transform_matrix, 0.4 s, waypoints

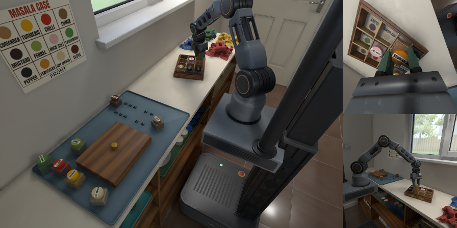R 426 -369 123, -10 -20 -97, -90 44 0, 35. Base. Camera 46 734 703, 33 -64 -69, -88 -48 2
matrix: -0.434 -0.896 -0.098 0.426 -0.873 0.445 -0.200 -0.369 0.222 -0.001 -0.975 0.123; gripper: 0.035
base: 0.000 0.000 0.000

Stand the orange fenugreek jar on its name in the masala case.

matrix: -0.433 -0.896 -0.098 0.427 -0.873 0.444 -0.200 -0.370 0.222 -0.001 -0.975 0.090; gripper: 0.026
